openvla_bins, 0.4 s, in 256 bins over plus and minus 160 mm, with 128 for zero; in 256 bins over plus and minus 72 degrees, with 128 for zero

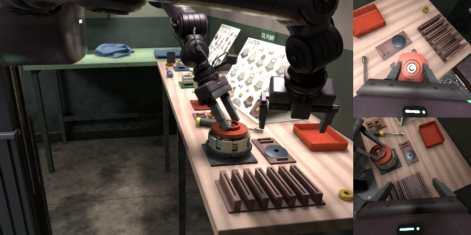R 243 14 666, 13 60 79, 98 7 -21, 110. L 145 11 858, 47 88 3, -54 31 -78, 55. Base. Camera 388, -1 -93 -36

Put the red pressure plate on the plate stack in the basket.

128 128 128 128 128 128 255 128 137 132 129 128 128 106 128 128 128
